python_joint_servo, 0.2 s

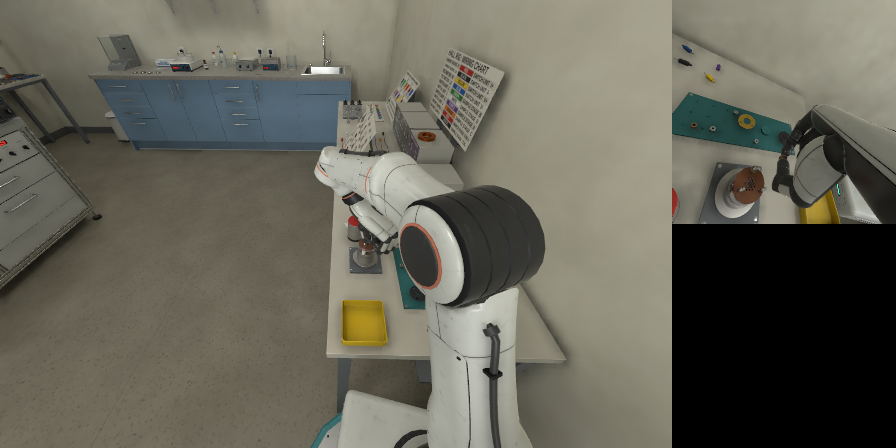R joints -32 23 90 -66 116 99, 537 157 126, 0 -3 -100, -20 -98 3, 0, tips 24 52 154, 26 80 156, 9 63 92, -14 60 82, -31 59 75. Torso joints 459. Camera 23 177 682, 72 17 -68, 23 -97 0
arm.servo_j([-0.555, 0.401, 1.577, -1.154, 2.026, 1.734])
arm.gripper.move(0.000)
arm.move_thumb(0.024, 0.052, 0.154)
arm.move_index(0.026, 0.080, 0.156)
arm.move_middle(0.009, 0.063, 0.092)
arm.move_ring(-0.014, 0.060, 0.082)
arm.move_little(-0.031, 0.059, 0.075)
torso.move(0.459)

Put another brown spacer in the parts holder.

arm.servo_j([-0.518, 0.283, 1.786, -1.131, 1.818, 1.757])
arm.move_thumb(0.026, 0.057, 0.152)
arm.move_index(0.027, 0.076, 0.154)
arm.move_middle(0.009, 0.063, 0.090)
arm.move_ring(-0.014, 0.061, 0.081)
arm.move_little(-0.030, 0.059, 0.074)
